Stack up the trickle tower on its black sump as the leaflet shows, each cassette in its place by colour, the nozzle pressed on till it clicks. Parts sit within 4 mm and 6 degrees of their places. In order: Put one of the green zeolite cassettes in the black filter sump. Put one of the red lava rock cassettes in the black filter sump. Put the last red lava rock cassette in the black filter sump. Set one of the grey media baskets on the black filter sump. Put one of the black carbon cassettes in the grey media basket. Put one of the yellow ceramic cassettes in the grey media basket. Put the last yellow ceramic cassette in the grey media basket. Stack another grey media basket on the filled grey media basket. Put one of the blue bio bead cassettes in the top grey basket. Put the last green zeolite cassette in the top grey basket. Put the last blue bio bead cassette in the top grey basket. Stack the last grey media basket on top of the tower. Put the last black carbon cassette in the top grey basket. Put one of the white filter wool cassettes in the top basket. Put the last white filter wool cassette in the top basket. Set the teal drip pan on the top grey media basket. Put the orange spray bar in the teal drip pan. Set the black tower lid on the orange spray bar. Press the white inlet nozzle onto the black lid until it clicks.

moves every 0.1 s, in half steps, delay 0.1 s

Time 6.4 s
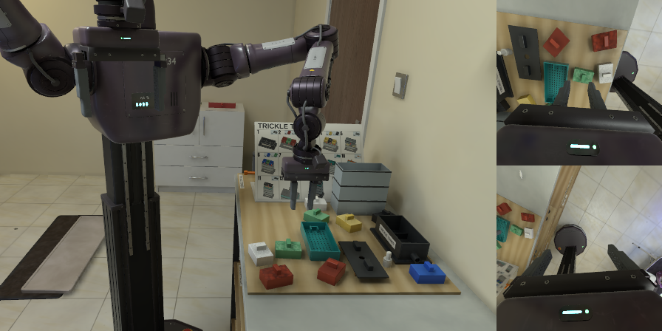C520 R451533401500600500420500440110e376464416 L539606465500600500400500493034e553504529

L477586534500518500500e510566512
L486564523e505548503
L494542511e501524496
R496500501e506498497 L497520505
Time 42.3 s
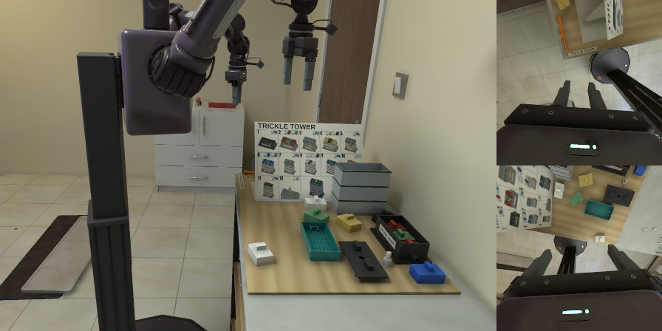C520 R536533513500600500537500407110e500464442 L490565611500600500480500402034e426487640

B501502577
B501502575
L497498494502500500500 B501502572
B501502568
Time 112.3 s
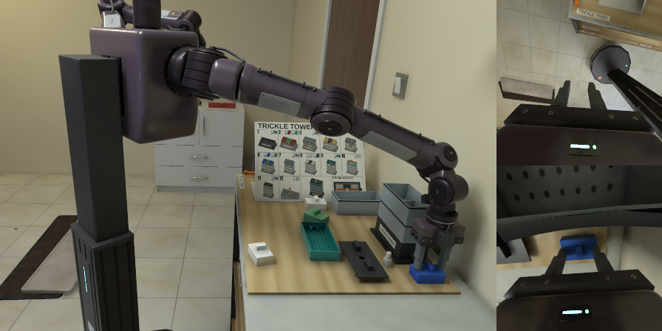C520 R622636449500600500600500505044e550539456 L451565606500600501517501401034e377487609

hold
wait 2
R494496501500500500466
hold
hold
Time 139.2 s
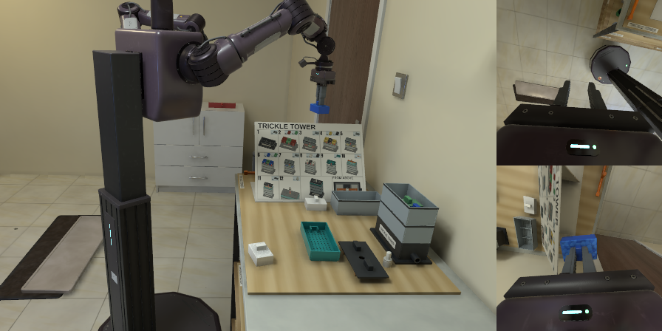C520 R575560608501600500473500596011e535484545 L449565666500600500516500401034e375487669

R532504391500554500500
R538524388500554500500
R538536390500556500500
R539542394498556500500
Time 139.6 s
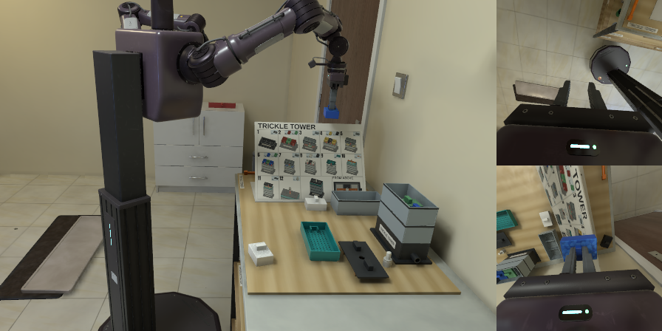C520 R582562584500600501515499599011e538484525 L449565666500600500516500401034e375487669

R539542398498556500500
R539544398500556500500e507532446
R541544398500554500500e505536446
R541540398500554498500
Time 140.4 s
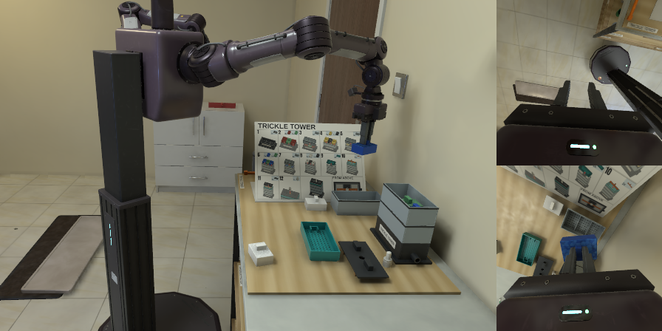C520 R602581538500600501586500552011e541500499 L449565666500600501516501401034e375487669

R545518393498554498500
R545514393500552500500
R543512397500546500500
R537512410498526498500
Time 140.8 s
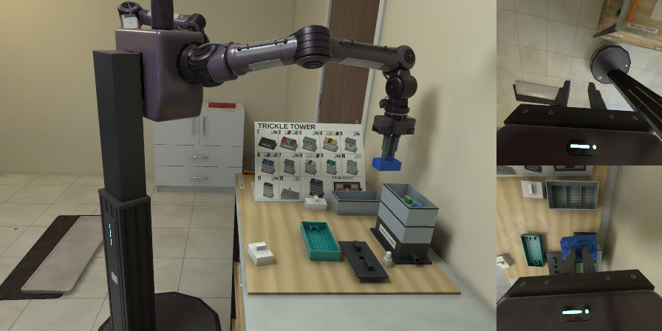C520 R613585514499600501599501512011e541505496 L449565666500600501516501401034e375487669

R528512428
R515514459500500498500
R504516485
R497512496
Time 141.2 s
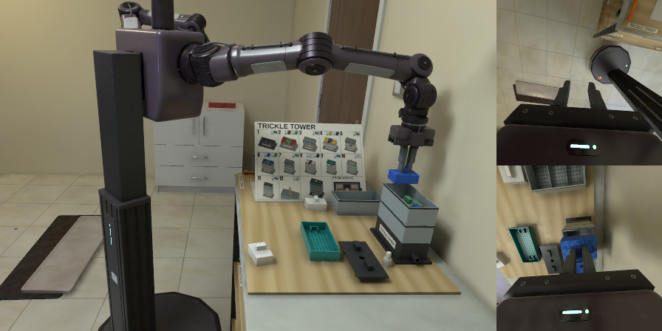C520 R619589501500600500600500505011e544510502 L449565666500600501516501401034e375487669

hold
hold
R494498501
hold
hold
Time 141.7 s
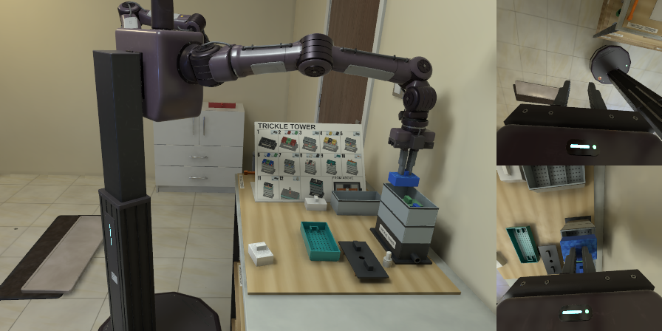C520 R619591500500600500600500505011e544511502 L449565666500600501516501401034e375487669

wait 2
R494496503
R493496505
R493496505
hold
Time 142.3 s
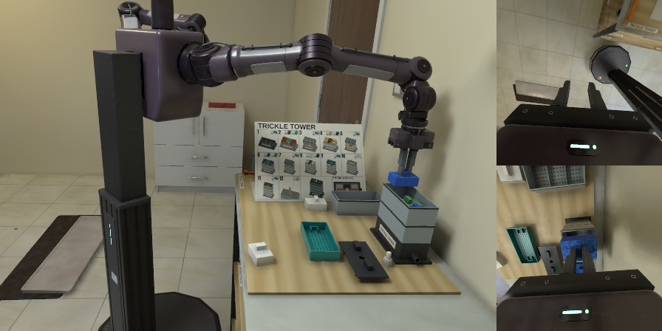C520 R619591501500600500600500505011e544511502 L449565666500600501516501401034e375487669

hold
R496514501
R496532501
R496536501
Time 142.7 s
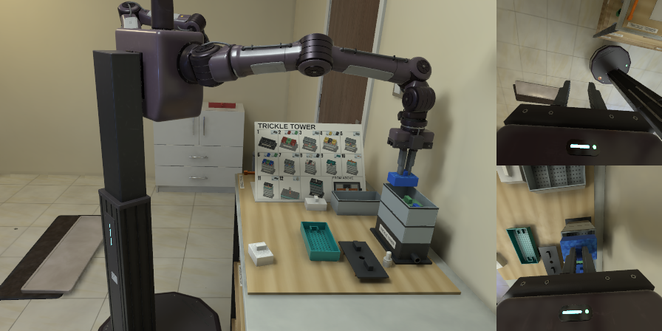C520 R619592501500600500600500505011e544511502 L449565666500600501516501401034e375487669

R496536501
R494536501
R494536499e504530510
R494530501
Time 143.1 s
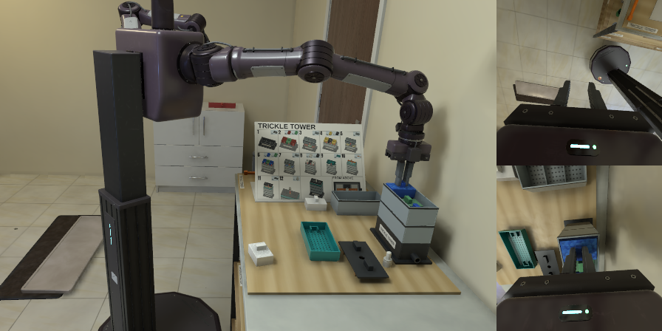C520 R619601501500600500600500505011e545515502 L449565666500600501516501401034e375487669

R494522501
R494510501
R496502501
hold
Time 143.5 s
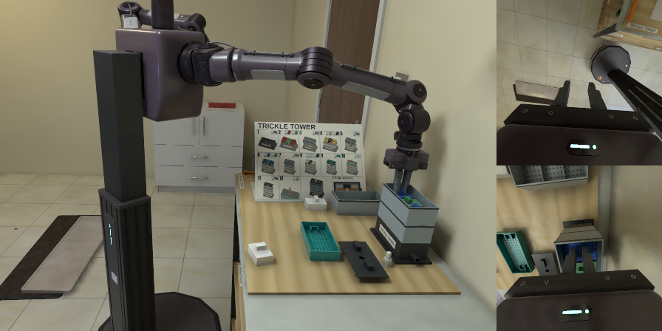C520 R619607502500600500600500505011e545519502 L449565666500600501516501401034e375487669

hold
hold
R494498499498500500523
hold
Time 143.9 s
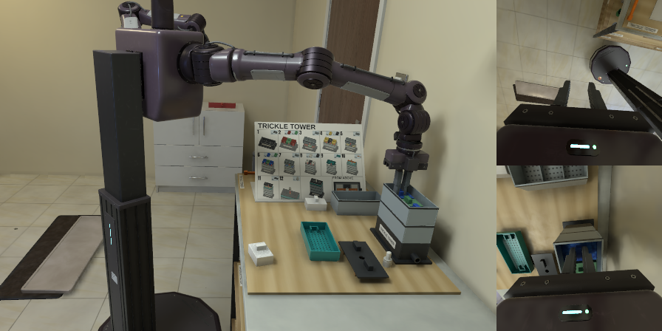C520 R619607502500600500600500505011e545519502 L449565666500600501516501401034e375487669

hold
hold
hold
hold
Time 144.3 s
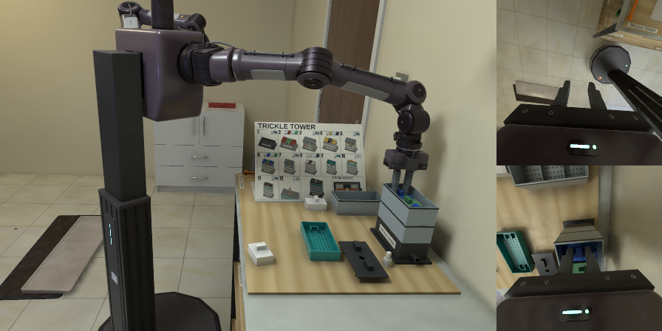C520 R619607501500600499600500505029e545519503 L449565666500600501516501401034e375486669

hold
hold
R496484501
R496462501
R488446510
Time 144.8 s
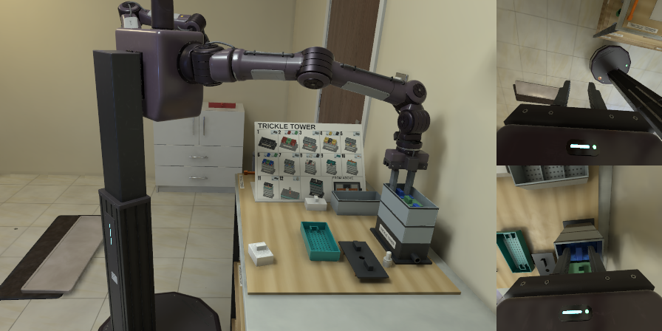C520 R619606501500600499600500505034e545519503 L449565666500600501516501401034e375486669

R475444522
R461446545
R447450572
R443454591e484474476
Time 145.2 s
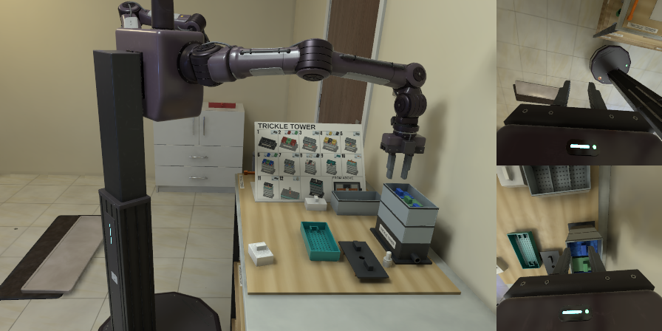C520 R615595507500600499600500505034e542513495 L449565666500600501516501401034e375487669

R442458601e491466497
R439462606e495464509
R434464603e499464516
R429462595e499464518
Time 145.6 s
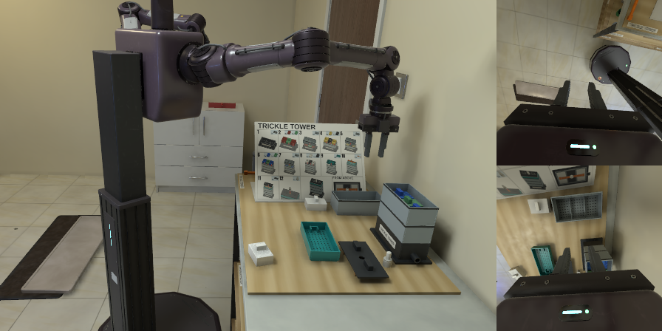C520 R602585529501600499600499505034e539506492 L449565666500600501516501401034e375487669

R422462588e497464517
R412462580e494464513
R405462571e491464510
R397462560e489464506
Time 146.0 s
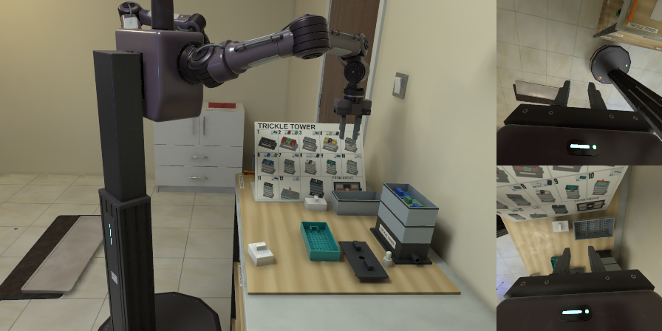C520 R585577549501600499600499505034e538499493 L449565666500600501516501401034e375487669

R391462551e486466502
R386462546e486468502
R385464540e487468506
R389466537e490470512
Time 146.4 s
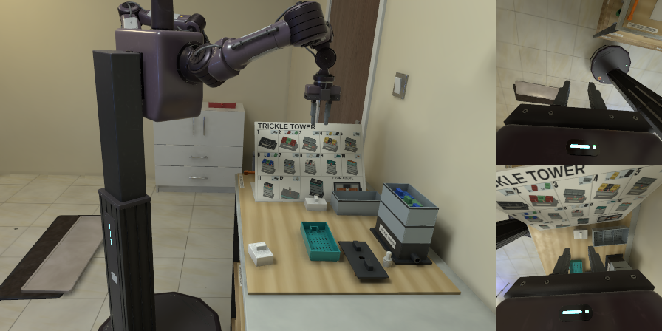C520 R562569561501600499600499505034e535492493 L449565666500600501516501401034e375487669

R397472538e493470519
R419484534
R444500528
R469508518
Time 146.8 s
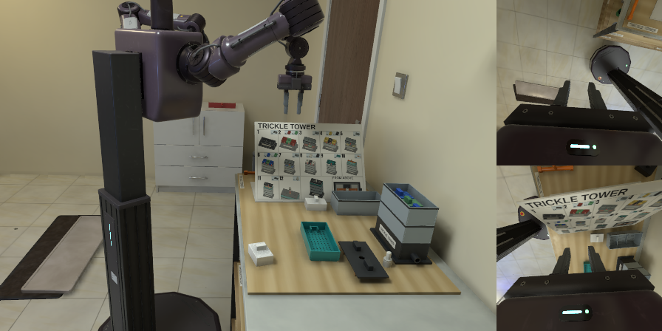C520 R540563568501600499600499505034e533485496 L449565666500600501516501401034e375487669

hold
hold
R498500498
hold
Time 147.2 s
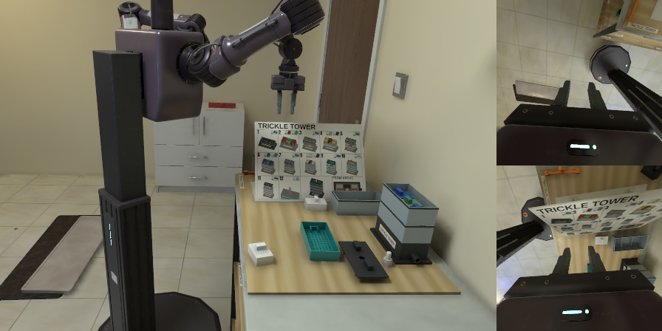C520 R537564571500600499600500505034e533485498 L449565666500600500516500401034e375487669

B500499497
R498498498 B499498488
B498495475
B497493462
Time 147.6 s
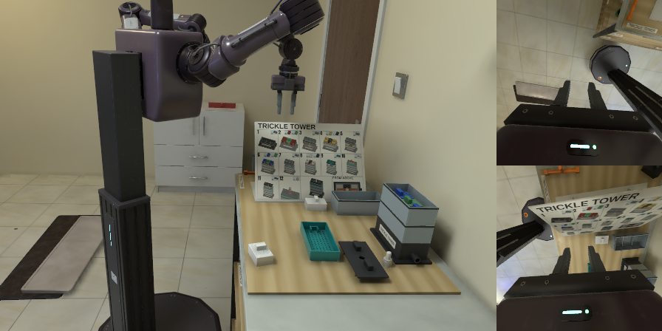C520 R537564569500600499600500504034e532485496 L451565666500600500514500401034e377487670

B496490451
B494488441
B494487434
B493486430
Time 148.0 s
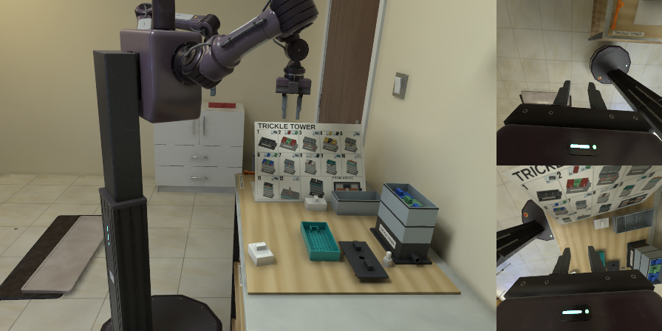C520 R539564548500600499599500489034e524485476 L468565656500600500500500400034e396487670

B493486427
B493486428
B494487430
B494488435
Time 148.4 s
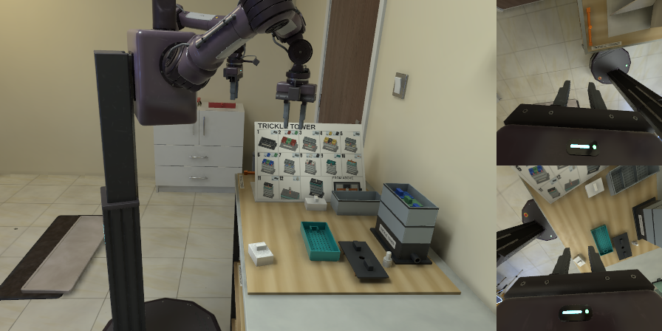C520 R537564515500600499594500467034e506485448 L492565636500600500477501403034e424487667

B495489442
B496490452
B497492463
B497495475
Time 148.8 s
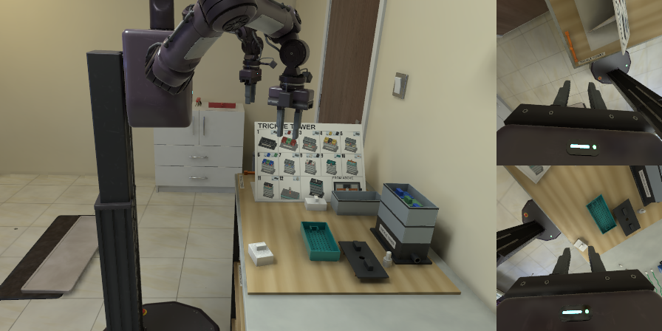C520 R529565489500600500587500451034e487485430 L507565616500600501460501408034e447487659

B499498488
B500499493
B501497486
B501494473
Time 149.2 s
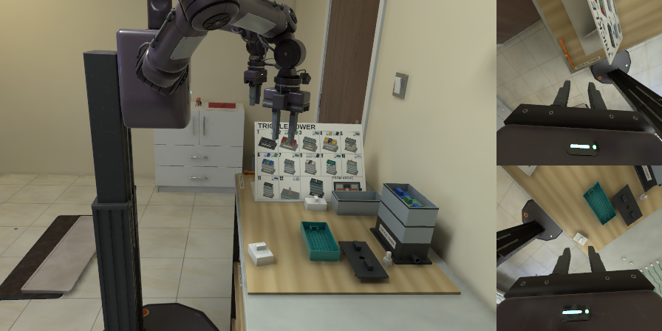C520 R526564482500600500584500446034e481485425 L511565610500600500455501411034e453487656

B502491460
B502489449
B503487439
B503486433
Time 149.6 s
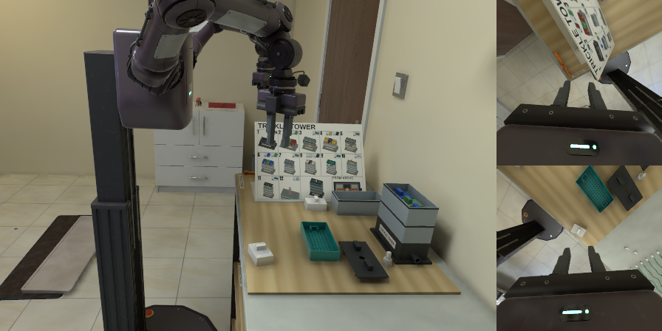C520 R521564468499600499577500437034e469485415 L520565597501600500445500416034e468487648

B502485429
B502484428
B503485428
B503486431
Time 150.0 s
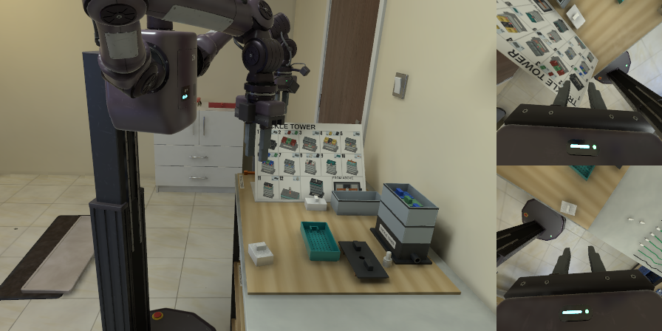C520 R506564441499600500562500421034e443485402 L533565568500600500428500430034e493487630

B502486436
B502488444
B502490454
B502492465
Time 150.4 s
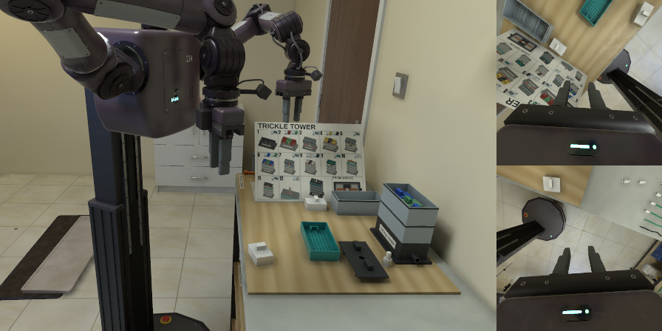C520 R487565420499600500545500411034e418485395 L539565539501600500416501446034e512487608

B501495478
B500499491
hold
hold
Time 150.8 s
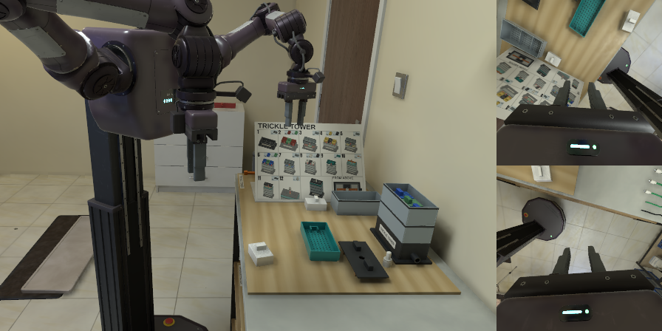C520 R478565413499600500538500408034e409485393 L539565528501600500412501452034e518487599

hold
hold
hold
hold
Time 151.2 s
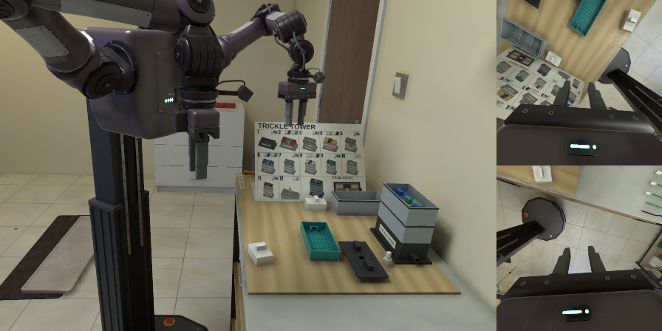C520 R479564415499600500538500408034e409485393 L540565529501600500412500452034e518487599

hold
hold
L515516507496490499540
L536534510493478495540
